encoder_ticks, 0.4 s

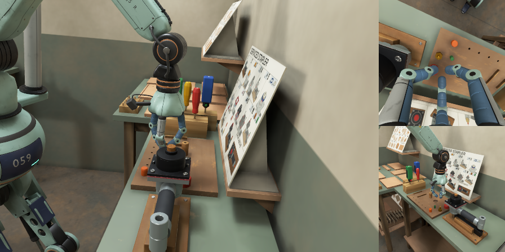R joints -10 28 102 -2 44 -87, 478 81 131, -1 -1 -100, -14 99 -1, 16, tips 0 -17 145, 14 8 145, -14 8 145. Torso joints 279. Base. Camera 747 -571 466, -28 89 -37, 94 33 8
1938,2362,3204,2020,2544,1061,16,0,-17,145,14,8,145,-14,8,145,279,0,0,2048

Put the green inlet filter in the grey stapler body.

1900,2422,3245,2011,2443,1142,22,0,-20,147,16,10,147,-17,9,147,279,0,0,2048
